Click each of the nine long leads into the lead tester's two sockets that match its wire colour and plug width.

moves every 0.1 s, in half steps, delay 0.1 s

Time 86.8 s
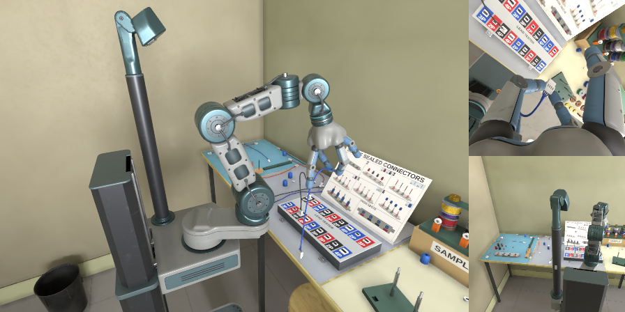C524 R572592423531595501539488409014t500485657i597500656m500518658r403500656e484547411

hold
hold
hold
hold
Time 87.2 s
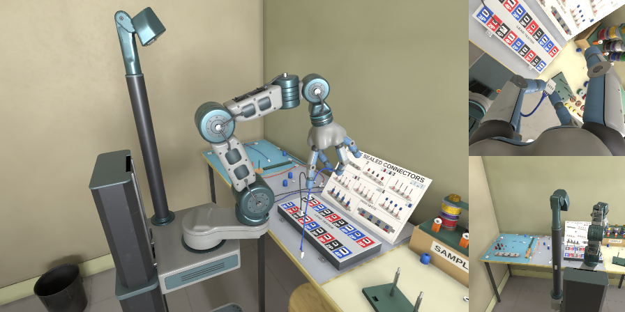C524 R572592423531595501539488409014t500485657i597500656m500518658r403500656e484547411

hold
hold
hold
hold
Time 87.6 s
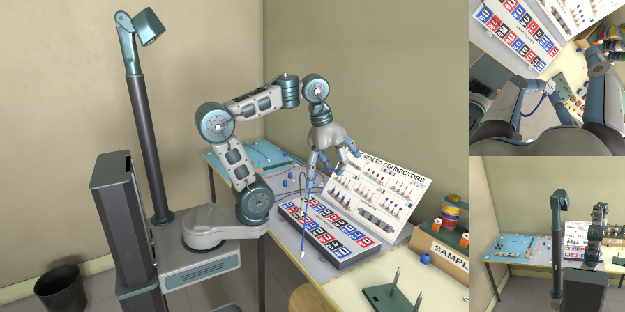C524 R572592423531595501539488409014t500485657i597500656m500518658r403500656e484547411

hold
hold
R501512498500500506500
R501526498499500513500t500518490m500470482
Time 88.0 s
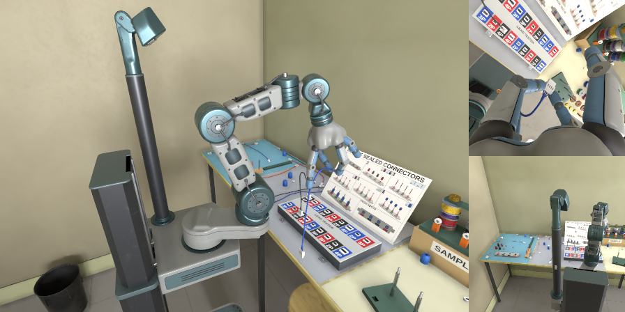C524 R572593423530596501539489409014t500485657i597500656m500518658r403500656e484547411

R503546497499500521500t500514493m500476486
R504560501499500525500t500511494m500480489
R518574515501500526500t500510495m500483491
R534580530503500525500t500508496m500485492
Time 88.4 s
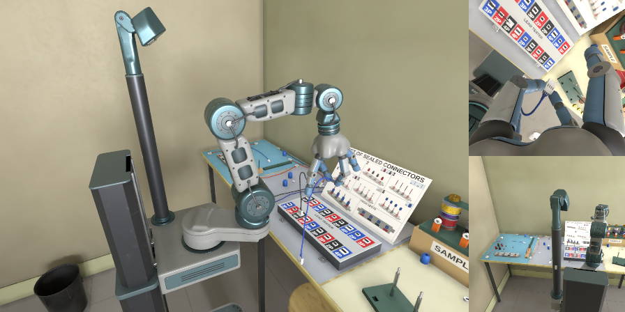C524 R573606424513599500540495409015t500484657i597500656m500518658r403500656e494544410

R548574548t500508497m500487494
R556564560506498502500t500507497m500488494
R559558563507498494500t500506497
R565554561505500493500t500506497i501500500m500489495r499500499
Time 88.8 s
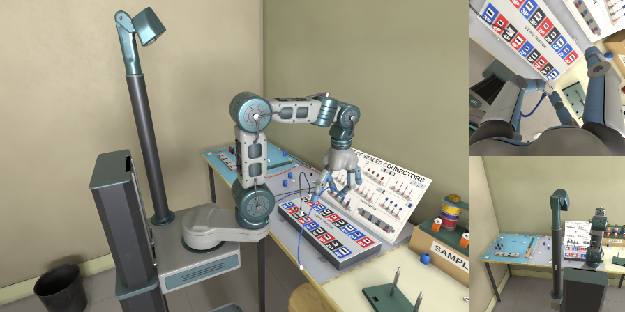C524 R584620435507600503541500409016t500483657i597500656m500518658r403500656e511542415

R574552558501500498500i502500499
R579552551497500507500i503500499r497500499
R582558544492500516500t500506498m500490496r497500499
R578566536490500522500i503500499r497500498
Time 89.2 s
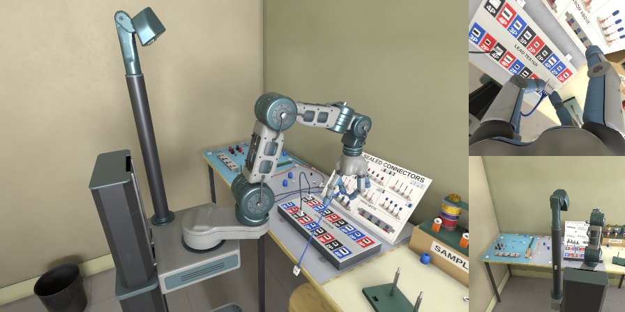C524 R600632446501600500541500409017t500483657i600500655m500518658r400500655e533548426

R561580530487500529500i502500499r498500498
R540594518483500532500i502500499r498500499
R519598507483500532500i502500499r498500499
R500592500487500529500i502500499r498500499
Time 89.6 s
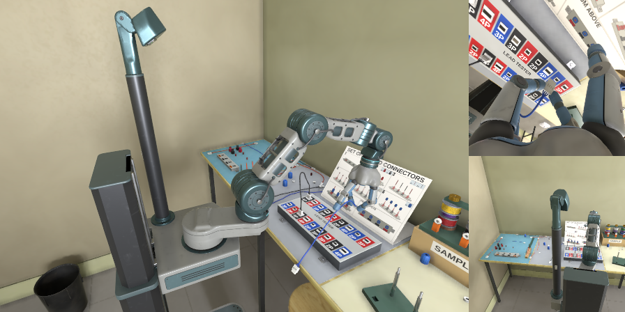C524 R608650450477597490541500409017t500483658i602500654m500519659r398500653e556567438

R481572493490500522500
R470550489493500512500
R473528487496500505500
R482514491
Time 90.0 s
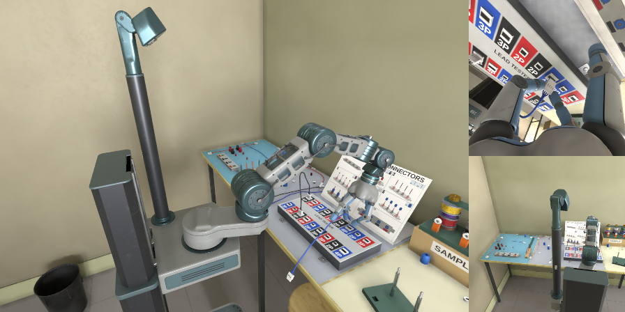C524 R603662447466593485541500409017t500483658i603500653m500519659r396500653e561574440

R493506497499500502500
hold
R500500500
hold
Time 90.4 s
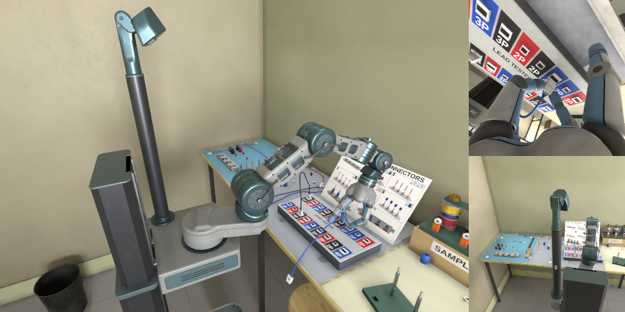C524 R602663447465592484541500409017t500483658i603500653m500519659r396500653e561574440

hold
hold
R500504500500498496500
R500508500500498494500
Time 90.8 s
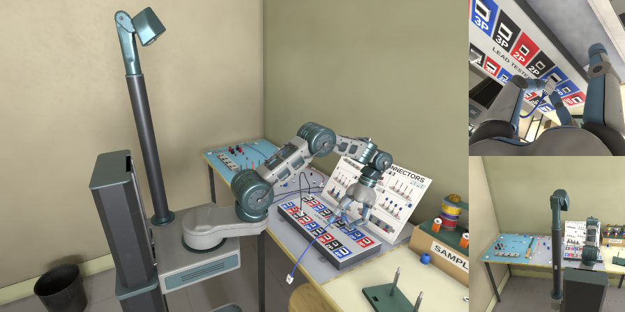C524 R602663447466593484541499409017t500483658i603500653m500519659r396500653e561573440

R500510500
R502510501
R506508502
R509502504
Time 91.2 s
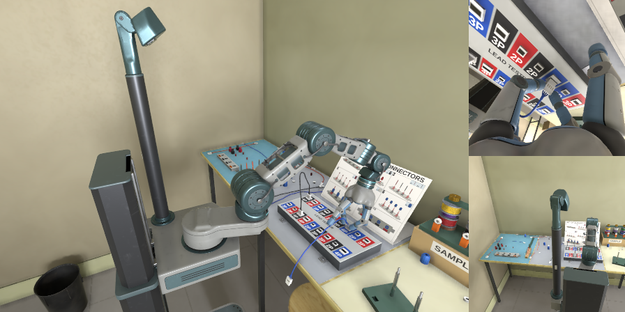C524 R602665447468593484541499409017t500483658i603500653m500518659r396500653e561574440

R511502504
R513502505
R511502504
R511502506
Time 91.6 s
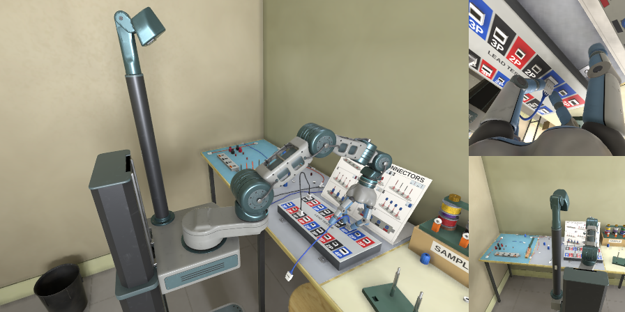C524 R604665448468593484541499409017t500483658i603500653m500518659r396500653e562576441

R507502505
R504502501502500501500
hold
hold
